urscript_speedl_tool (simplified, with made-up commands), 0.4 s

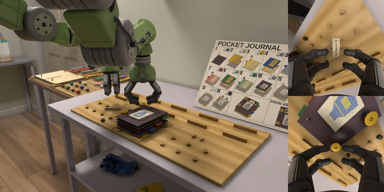R -10 315 828, 0 100 8, -100 0 -6, 27, tips 19 -21 131, 18 21 131, -18 21 130, -18 -21 130. L -133 318 927, 4 98 -20, -3 20 98, 33, tips 19 25 131, 18 -25 131, -18 -24 131, -18 24 130. Base. Camera 1183, -1 33 94, 100 2 0

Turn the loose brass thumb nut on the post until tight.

right: speedl(in_tool([0.016, 0.035, 0.000, -0.19, 0.00, -2.12]), a=5)
right: rq_move(201)
right: set_thumb([0.000, 0.000, 0.000])
right: set_index([0.000, 0.000, 0.000])
right: set_middle([0.000, 0.000, 0.000])
right: set_ring([0.000, 0.000, 0.000])
left: speedl(in_tool([0.000, 0.000, 0.000, 0.00, 0.00, 0.00]), a=5)
left: rq_move(187)
left: set_thumb([0.000, 0.000, 0.000])
left: set_index([0.000, 0.000, 0.000])
left: set_middle([0.000, 0.000, 0.000])
left: set_ring([0.000, 0.000, 0.000])
set_base([0.000, 0.000, 0.000])
